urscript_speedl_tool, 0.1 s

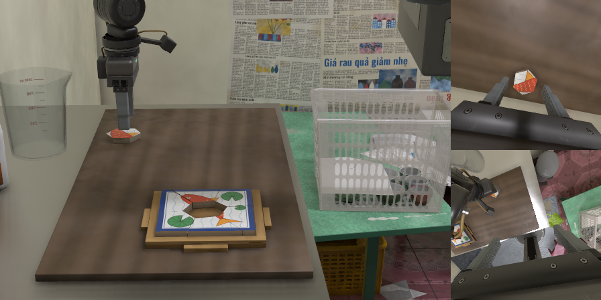R -46 173 1466, 0 100 0, 10 0 100, 110. L -188 458 1329, 0 100 0, 2 0 -100, 69. Base. Camera 1426, 0 37 93, 100 1 0

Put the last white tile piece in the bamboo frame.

speedl(in_tool([0.000, 0.000, 0.000, 0.00, 0.00, 0.00]), a=5) # right
rq_move(0) # right
speedl(in_tool([-0.030, -0.002, 0.035, 0.00, 0.00, 0.00]), a=5) # left
rq_move(96) # left
set_base([0.000, 0.000, 0.00])
